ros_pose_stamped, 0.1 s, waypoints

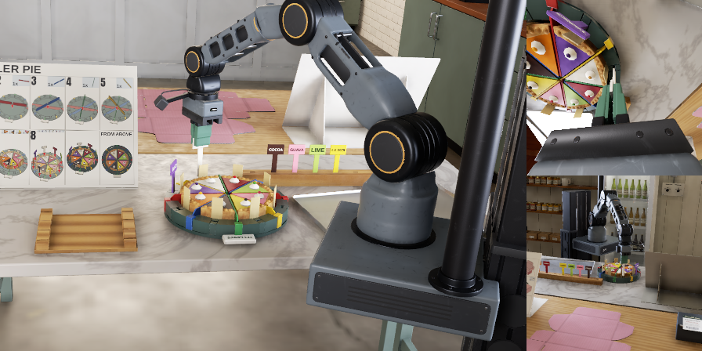R 542 -288 138, 0 0 -100, 77 -64 0, 3. Base. Camera -1 1353 721, 21 -91 -36, -96 -26 8
pose: {position: {x: 0.5419, y: -0.2881, z: 0.1385}, orientation: {x: 0.906, y: 0.424, z: 0.001, w: 0.002}}
gripper: {position: 0.0029}
base: {forward: 0.0000, left: 0.0000, turn_left: 0.000}

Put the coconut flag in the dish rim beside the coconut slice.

pose: {position: {x: 0.5413, y: -0.2888, z: 0.1364}, orientation: {x: 0.906, y: 0.424, z: 0.001, w: 0.001}}
gripper: {position: 0.0002}
